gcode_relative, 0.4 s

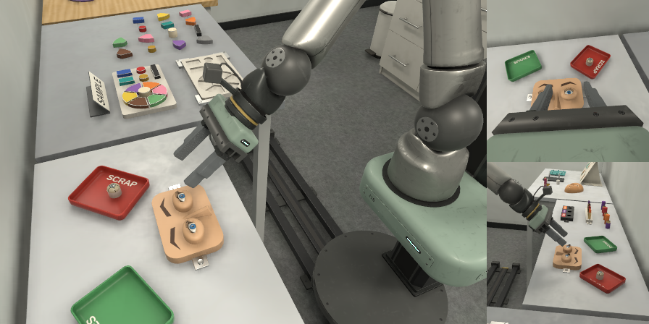R 547 -60 101, 77 0 -64, 0 -100 0, 62. Camera 619 379 513, -27 -68 -68, -93 37 0

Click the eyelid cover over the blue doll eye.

G91 G1 X-2.6 Y-0.3 Z4.5 A0.1 B-0.5 C0.0 S61.7
